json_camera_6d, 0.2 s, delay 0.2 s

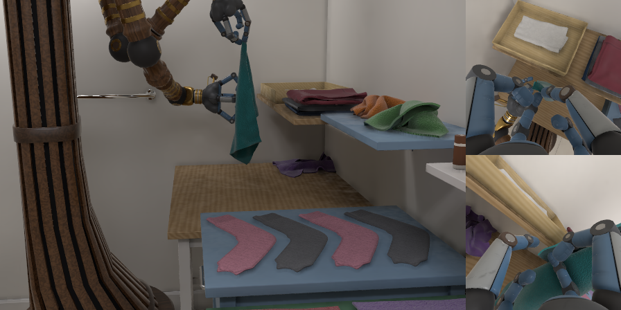R 58 -223 2083, 100 5 -6, -7 20 -98, 32, tips 0 -25 177, 34 0 132, 0 27 179, -34 0 133. L 34 -434 1960, 46 75 47, 87 -29 -40, 1, tips 0 7 177, 34 0 132, 3 -14 180, -34 0 132. Camera 1282, -1 -98 -20
{"right": {"position": [0.058, -0.223, 2.083], "rotation": [0.038, -0.978, -0.205, -0.071, 0.202, -0.977], "gripper": 0.032, "thumb": [0.000, -0.025, 0.177], "index": [0.034, 0.000, 0.132], "middle": [0.000, 0.027, 0.179], "ring": [-0.034, 0.000, 0.133]}, "left": {"position": [0.034, -0.434, 1.960], "rotation": [0.167, -0.598, 0.784, 0.870, -0.285, -0.403], "gripper": 0.001, "thumb": [0.000, 0.007, 0.177], "index": [0.034, 0.000, 0.132], "middle": [0.003, -0.014, 0.180], "ring": [-0.034, 0.000, 0.132]}}

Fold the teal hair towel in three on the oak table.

{"right": {"position": [0.059, -0.234, 2.073], "rotation": [0.039, -0.977, -0.209, -0.165, 0.200, -0.966], "gripper": 0.032, "thumb": [0.000, -0.025, 0.177], "index": [0.034, 0.000, 0.132], "middle": [0.000, 0.027, 0.179], "ring": [-0.034, 0.000, 0.133]}, "left": {"position": [0.036, -0.447, 1.949], "rotation": [0.111, -0.604, 0.789, 0.882, -0.307, -0.358], "gripper": 0.000, "thumb": [0.000, 0.003, 0.175], "index": [0.034, 0.000, 0.132], "middle": [0.000, -0.006, 0.176], "ring": [-0.033, 0.000, 0.133]}}
